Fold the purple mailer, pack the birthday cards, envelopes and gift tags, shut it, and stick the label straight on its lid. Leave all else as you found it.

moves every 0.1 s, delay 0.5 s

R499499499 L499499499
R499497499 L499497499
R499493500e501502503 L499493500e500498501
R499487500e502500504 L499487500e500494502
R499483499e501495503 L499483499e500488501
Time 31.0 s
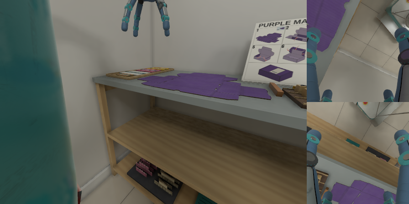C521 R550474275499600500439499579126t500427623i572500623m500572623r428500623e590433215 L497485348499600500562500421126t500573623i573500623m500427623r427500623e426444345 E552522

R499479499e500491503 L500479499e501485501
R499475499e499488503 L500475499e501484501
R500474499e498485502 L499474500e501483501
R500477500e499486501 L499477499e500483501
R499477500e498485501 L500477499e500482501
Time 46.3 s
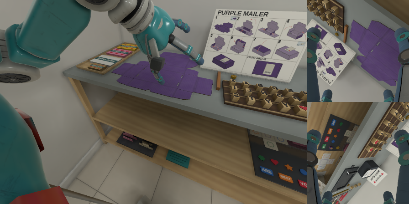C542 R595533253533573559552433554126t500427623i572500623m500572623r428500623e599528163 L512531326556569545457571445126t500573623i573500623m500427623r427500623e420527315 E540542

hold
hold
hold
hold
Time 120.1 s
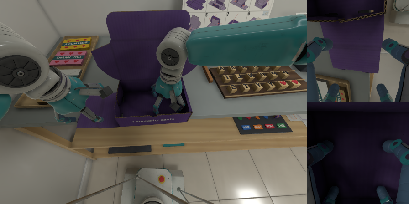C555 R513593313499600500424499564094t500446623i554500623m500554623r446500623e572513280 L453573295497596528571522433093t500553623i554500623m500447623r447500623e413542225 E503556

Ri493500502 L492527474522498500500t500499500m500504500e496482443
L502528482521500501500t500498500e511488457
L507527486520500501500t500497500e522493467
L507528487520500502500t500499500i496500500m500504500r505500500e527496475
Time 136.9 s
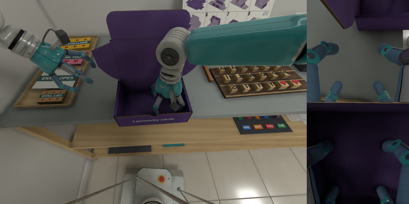C555 R513593312500600500423500564094t500446623i554500623m500553623r446500623e572513280 L444570322552585514568470433077t500545623i545500623m500455623r455500623e398534245 E503556

L524502482512497507500
Rm500501500 L527501489512496508500
L529500497513496509500
L530500504513496510500i503500500
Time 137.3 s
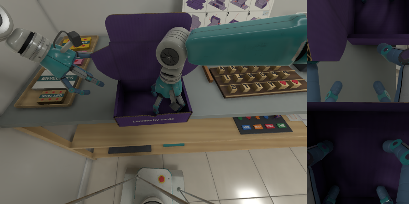C555 R513593313500600500423500564094t500446623i554500623m500553623r446500623e572513280 L454568315550584519569474432077t500545623i546500623m500455623r455500623e402536241 E503556

L528500514511496510500
L524500522509497510500i504500500
Ri489500502 L516499526506497509500i504500500e518500523
L510498525504498507500i505500500
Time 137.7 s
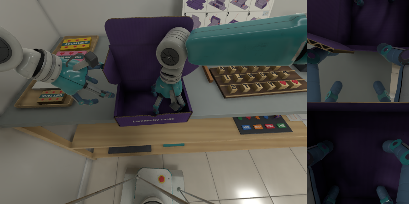C555 R513593313500600500423500564094t500446623i554500623m500554623r446500623e572513280 L463569308539584537575494434077t500545623i543500623m500455623r455500623e406540229 E503556

L504499516503499504500
L500499505i506500501
L493500487498500500500
L487501473496500500500i506500500
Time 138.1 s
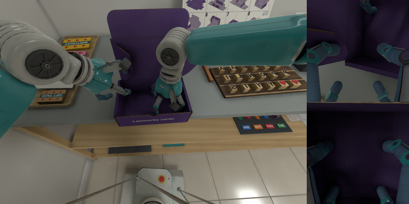C555 R513593313500600501423499564095t500446623i554500623m500554623r446500623e572513281 L473569315525582552578515439077t500545623i543500623m500455623r455500623e417543230 E503556

Rr510500500 L483501465495500500500
L484501467495501500500i502500500
Ri489500501 L490501480
L497500494i497500500
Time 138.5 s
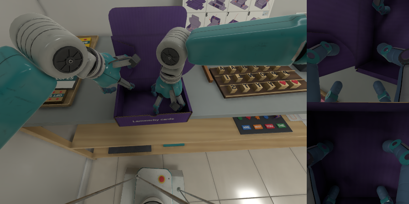C555 R513593313500600500423499564095t500446623i554500623m500554623r447500623e572513280 L474569319520581555578520441077t500545623i545500623m500455623r455500623e420542236 E503556

L500499500
Rr510500501 Li497500500
hold
Rr509500502
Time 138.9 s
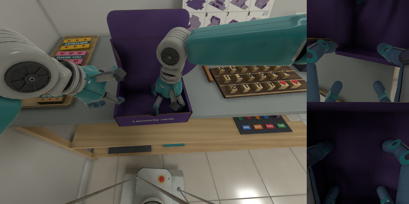C555 R513593313499600500423499564095t500446623i554500623m500554623r447500623e572513280 L467569305521584549578516439077t500545623i549500623m500455623r455500623e415543225 E503556

hold
R502505499t500504500i490500500m500495500r511500501
R502487499t500505500i494500500r507500500
R502466499i495500500m500495500r506500500e515485510 L499499499498500501500t500504500i504500500m500496500r496500500
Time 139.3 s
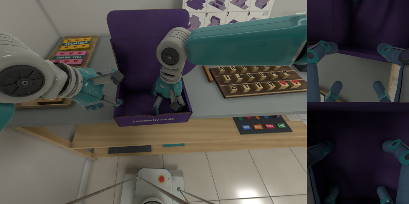C555 R513593313499600500423499564095t500446623i554500623m500554623r446500622e572513280 L467569304521585549577516439077t500545623i546500623m500455623r455500623e414543223 E503556

R501449499t500503500i497500500m500495500r503500500 L494498487493500502500t500509500i509500500m500491500r491500500
R503448497500503501500m500495500 L488498474488500504500m500492500e493498497
R514459491498519505500t500502500m500497500 L484498467485500505500i505500500e491498496
R528474484497537510500t500499500m500499500 L486498469485503505500
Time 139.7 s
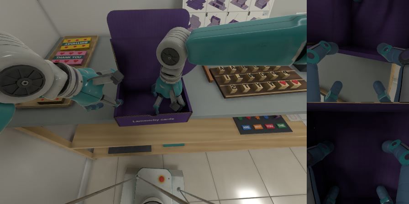C555 R513593312500600500423500564090t500448623i551500623m500552623r449500623e572513280 L467569304521585549577516439077t500545623i545500623m500455623r455500623e414543223 E503556

R538486482496545513500t500504500i493500499m500493499r507500499 L501496484490517507500
R542490484495546513500t500503500i499500500m500499500r501500500 L517493498495533509500
R542494488495546513500t500505500i495500500m500495500r505500500 L523493506497541510500
R542498491496546513500t500500501i503500500m500503500r497500500 L524494508497542509500
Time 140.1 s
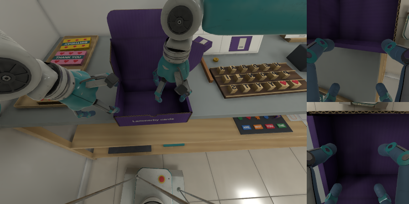C555 R514573311498600500427498568081t500452623i546500623m500546623r454500623e579506284 L464569297517591538577512437092t500553623i553500623m500447623r448500623e413543222 E503556

R543502492496546513500m500502500 L525495507497541509500
R543504493496545512500t500499500i503500500r497500500 L525495507497541509500
R535504496496537510500 L525497507497542509500
R524503501497526508500 L525498508497542509500
